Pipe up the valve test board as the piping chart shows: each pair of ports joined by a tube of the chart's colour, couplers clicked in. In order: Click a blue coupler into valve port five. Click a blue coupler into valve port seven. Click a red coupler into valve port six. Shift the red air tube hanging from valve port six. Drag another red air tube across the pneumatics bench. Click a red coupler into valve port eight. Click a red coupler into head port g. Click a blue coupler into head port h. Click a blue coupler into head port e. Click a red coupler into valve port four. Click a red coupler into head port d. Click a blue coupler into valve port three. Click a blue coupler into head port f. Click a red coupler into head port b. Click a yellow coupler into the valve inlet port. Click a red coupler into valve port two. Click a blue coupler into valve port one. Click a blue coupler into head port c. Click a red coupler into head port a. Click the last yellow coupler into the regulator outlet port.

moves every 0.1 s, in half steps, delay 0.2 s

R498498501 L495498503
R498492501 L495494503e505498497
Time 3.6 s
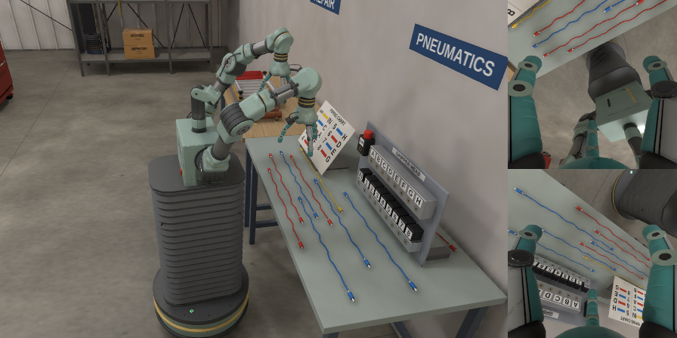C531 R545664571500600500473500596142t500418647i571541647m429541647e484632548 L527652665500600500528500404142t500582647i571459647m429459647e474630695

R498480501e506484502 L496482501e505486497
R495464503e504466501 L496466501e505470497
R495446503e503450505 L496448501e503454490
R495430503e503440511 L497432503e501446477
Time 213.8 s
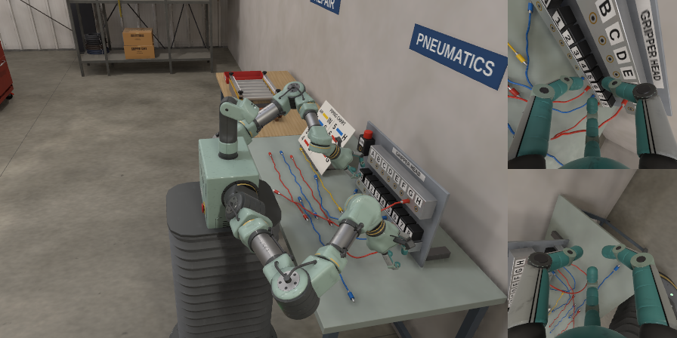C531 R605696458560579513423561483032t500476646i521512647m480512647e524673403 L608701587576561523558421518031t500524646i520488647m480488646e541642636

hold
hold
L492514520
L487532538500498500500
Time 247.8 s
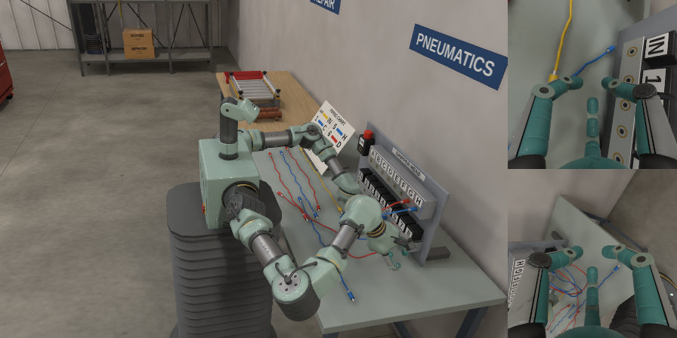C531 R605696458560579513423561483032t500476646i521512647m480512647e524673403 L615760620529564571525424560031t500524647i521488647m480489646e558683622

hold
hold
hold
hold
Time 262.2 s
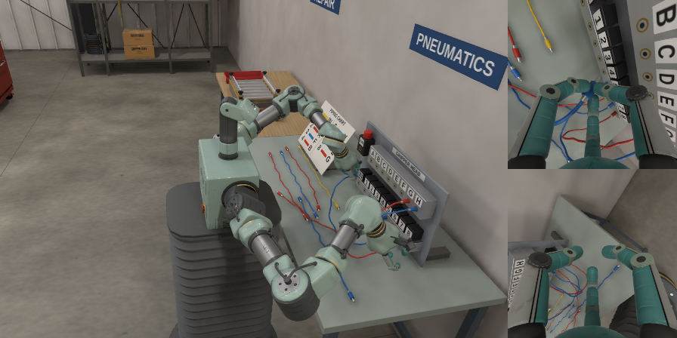C531 R605696458560579513423561483032t500476646i521512647m480512647e524673403 L607709589557579523573438529010t500510642i513495644m487494644e542645638

L556480410508534467500
L586516449507530469500i481502490
L605542486505526470500
L607552513503518478500
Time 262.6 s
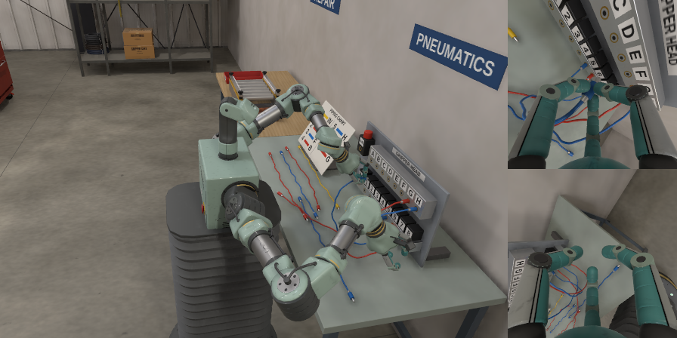C531 R605696458560579514423561483032t500476646i521512647m480512647e524673403 L614705576572568516566427514010t500511642i513495644m487494644e546644629

L601546524m517504491
L580532524
L559518518
L534508510
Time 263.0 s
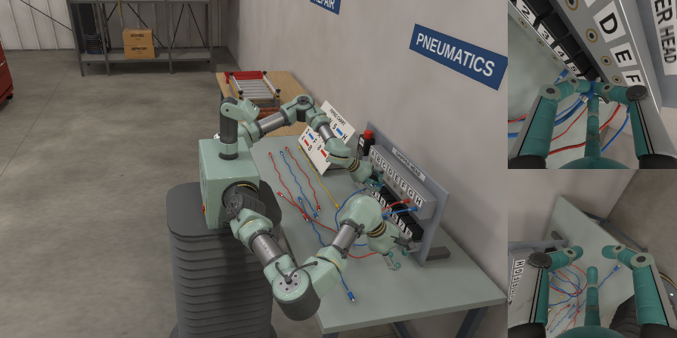C531 R606696458560579513423561483032t500476646i521512647m480512647e524673403 L632713578579561511560421508010t500511642i513495644m487494644e550656630

hold
hold
Lt500501500
hold
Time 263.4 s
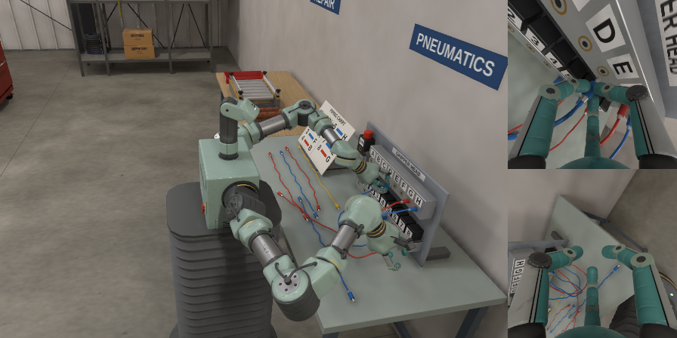C531 R605696458560579513423561483032t500476646i521512647m480512647e524673403 L636714578579561511560420508010t500511642i513495644m487494644e552658629

hold
hold
hold
hold
hold
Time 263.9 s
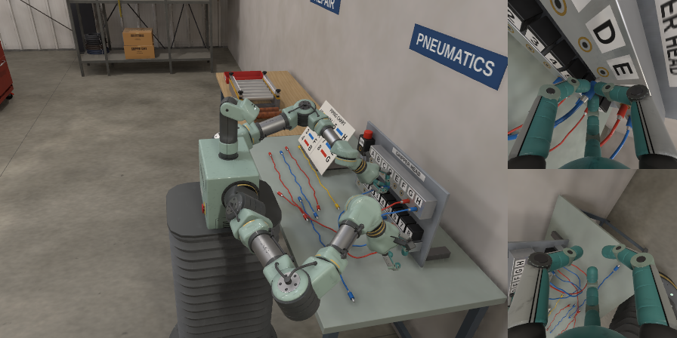C531 R605696458560579513423561483032t500476646i521512647m480512647e524673403 L636714578579560511560420508010t500511642i513495644m487494644e552658629

hold
hold
L504496501501492498500
L511496503501486496500
L518496503501486496500
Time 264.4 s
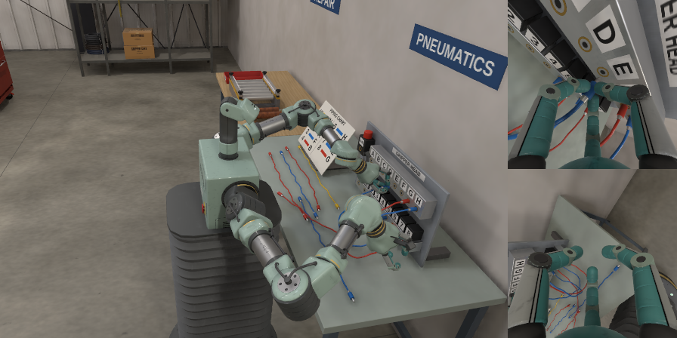C531 R605696458560579513423561483032t500476646i521512647m480512647e524673403 L636714578579560511560420508010t500511642i513495644m487494644e552658629

L517498505m517505491e510500474
L515498505e507502483
L511496505
L507496504
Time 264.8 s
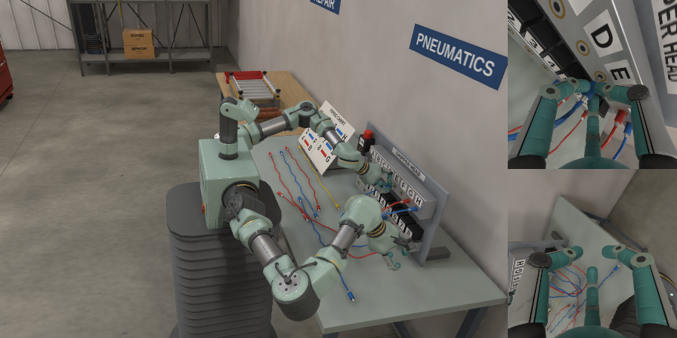C531 R605696458560579513423561483032t500476646i521512647m480512647e524673403 L638714579579559516558419512011t500512642i513495644m487494644e553658625

Lt500495498i486505493m514506493
L503496503
Li486505492
Lt500498499
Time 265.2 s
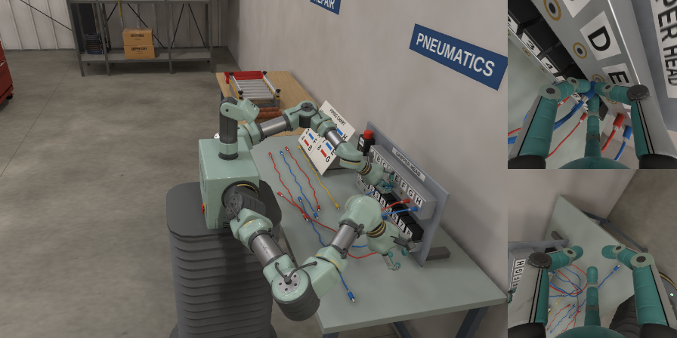C531 R605696458560579513423561483032t500476646i521512647m480512647e524673403 L640714579579559516558419512009t500510642i513496644m487494644e553658625

hold
Li485504492
Lm514506492
L501498504t500494496i480507488m520509488
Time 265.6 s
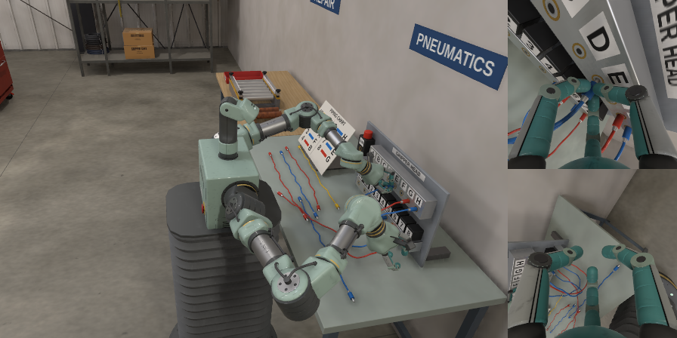C531 R605696458560579513423561483032t500476646i521512647m480512647e524673403 L640714579579559516558419512009t500510642i513496644m487494644e553658625

L507498504t500492496i479508487m521509487
L511496505t500493496i478508486
L515496507i478507486m521509487
L515498507
L517498507
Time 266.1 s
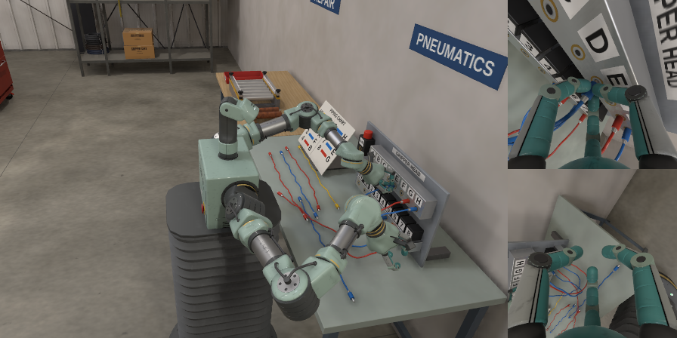C531 R605696458560579513423561483032t500476646i521512647m480512647e524673403 L641714579579559516558419512008t500508641i513496644m487494643e554659624

L520498508t500495497i478507486
L522500509m521509486
L521500506t500498499i478507486m521507487
Lm521506487
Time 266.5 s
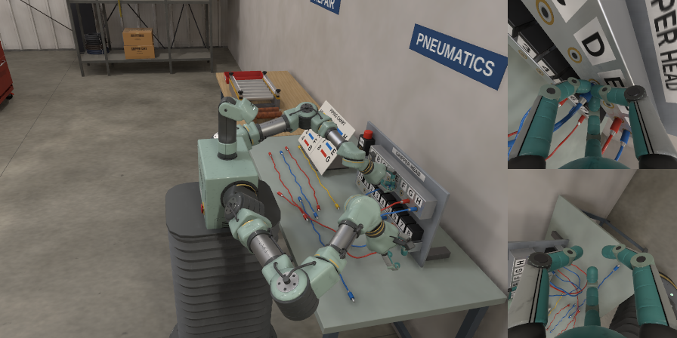C531 R605696458560579513423561483032t500476646i521512647m480512647e524673403 L643713580579559516558420512004t500505639i512496643m488497643e554660624

L513502504
L503502503m522505487
L498502501i478507486
L494502500i477507486m522504487
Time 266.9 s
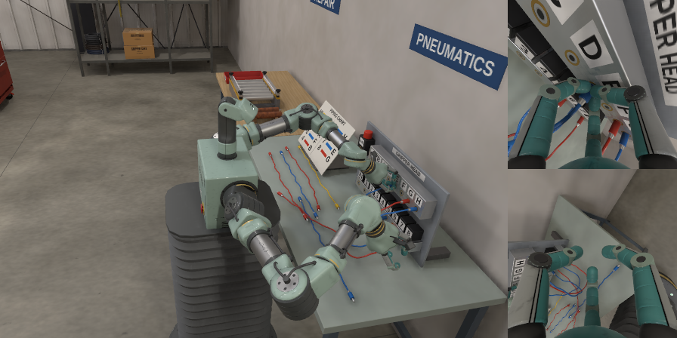C531 R605696458560579513423561483032t500476646i521512647m480512647e524673403 L643713580579559516558420512005t500505639i512496643m488497643e554660624

L490502499t500499500
L485502500m523503487
L485502500t500499500
L486500498i476506485
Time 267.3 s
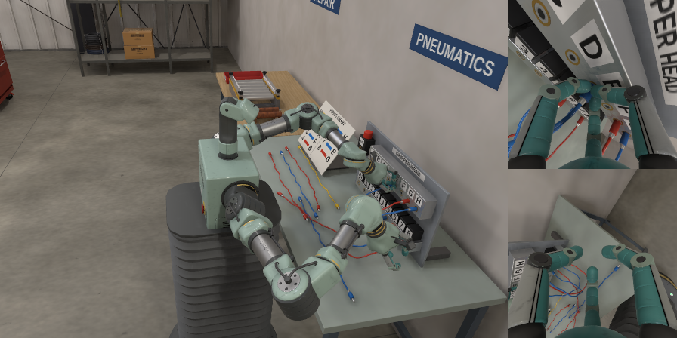C531 R606696458560579513423561483032t500476646i521512647m480512647e524673403 L643713580579559516558419512005t500506640i512497643m488497643e554660624

L488500498m523502486
hold
Lt500499499m524502486
hold
L490500499i485505491m515501492
L494498500t500499500i497500499m503500499
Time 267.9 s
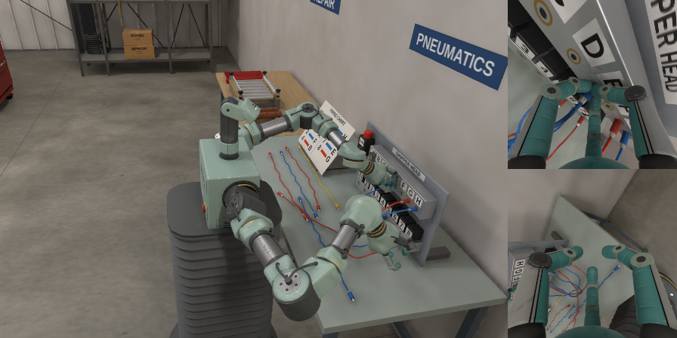C531 R606696458560579513423561483032t500476646i521512647m480512647e524673403 L643714580579559516557419512005t500507640i512498643m488498643e554659624

L495496503t500501500i501499500m499499500
L495496503t500502500i502498500m498498500
L495498503t500504500i503497500m497497500
L493498502
L491498502m498498500
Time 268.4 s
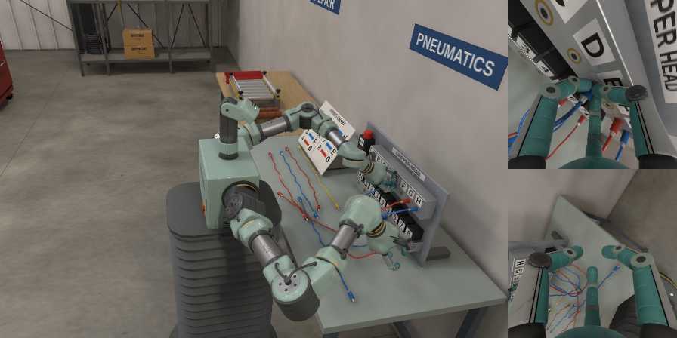C531 R605696458560579513423561483032t500476646i521512647m480512647e524673403 L642713580579559516558419512010t500510640i515497643m485497643e554659625

L485494500t500504502i502498501m498498501
L476484497t500507504i503496502m497496502
L461468492t500509505i503495503m497495503
L443456493501504502500t500507503i503495502m497495502
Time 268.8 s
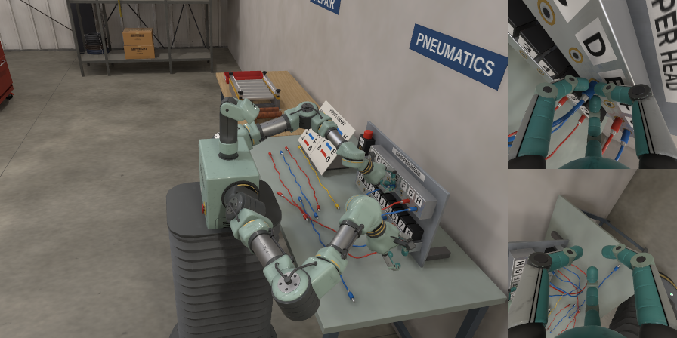C531 R605696458560579513423561483032t500476646i521512647m480512647e524673403 L641713580579559516558419512018t500515643i517494644m483494644e553658625

L427452501499516510500t500505502
L419462513499528518500t500503501m499498501
L420482530497538524500
L428504543498542527500i501499500
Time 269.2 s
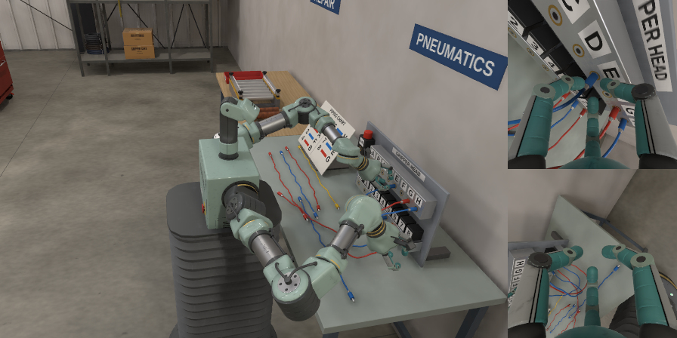C531 R605696458560579514423561483032t500476646i521512647m480512647e524673403 L631707579578562511562422508029t500522646i520489646m480489646e549652631

L439522550500544527500
L449530551501546525500e450518581
L456534549503546526500e456520568
L460534549503548524500e459522561
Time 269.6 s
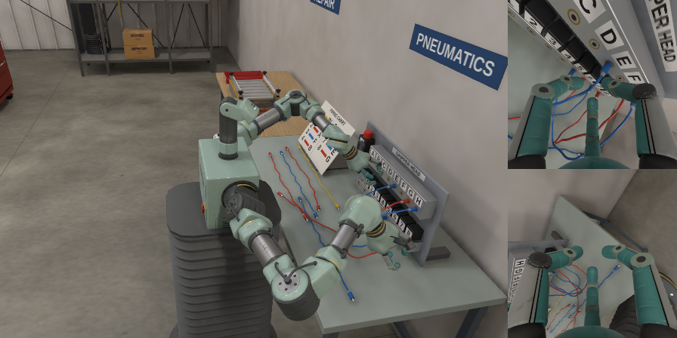C531 R605696458560579513423561483032t500476646i521512647m480512647e524673403 L622708585570571496571430495031t500523646i521488646m480489647e540653646

L462536549504548522500
L464536550504548520500
L464538550506548516500
L466536550506550514500
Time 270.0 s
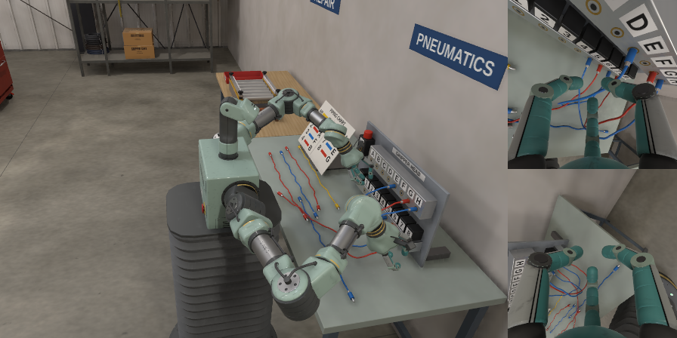C531 R605696458560579514423561483032t500476646i521512647m480512647e524673403 L615715592555581480576441472031t500523646i521488646m480489647e534657655

L465538548507550512500
L465538548505552510500
L465536548507552506500
L465538548503552503500
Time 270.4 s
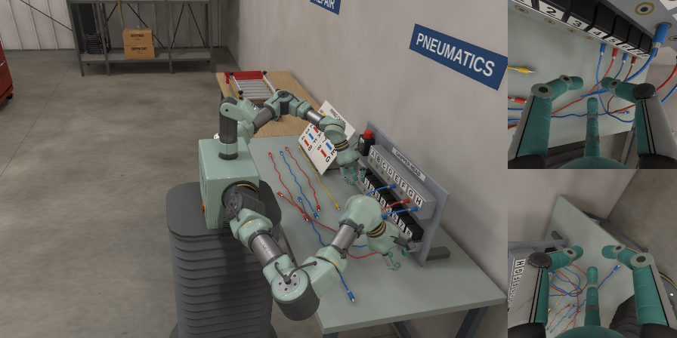C531 R605696458560579513423561483032t500476646i521512647m480512647e524673403 L610721599544585471571447453031t500523646i521488646m480489647e529661661

L465538548502552501500
L465540548498552499500
L464538550497552497500
L464540550493552496500
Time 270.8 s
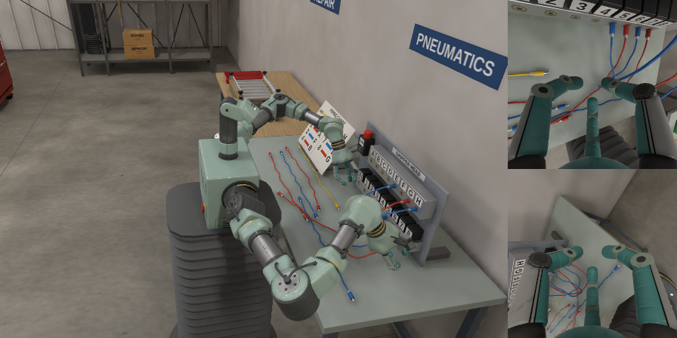C531 R605696458560579513423561483032t500476646i521512647m480512647e524673403 L605727606533587462556450434031t500523646i521488646m480489647e525667666

L464538550491552495500
L465540548487552494500
L465540548485550493500
L465542548483550495500
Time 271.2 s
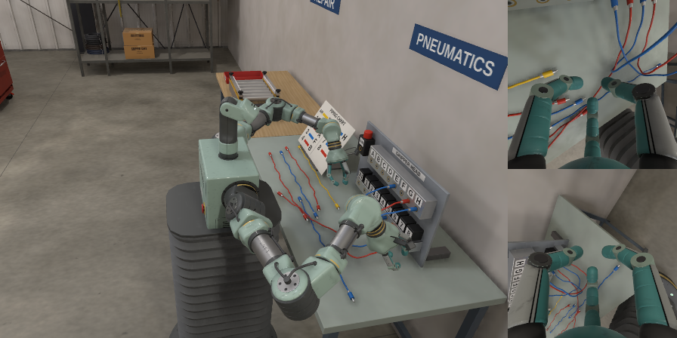C531 R605696458560579513423561483032t500476646i521512647m480512647e524673403 L599734613522585451535447423031t500523646i521488646m480489647e521675670

L464542550481548494500
L464544550478548496500
L464548552478548497500
L462552549475548499500
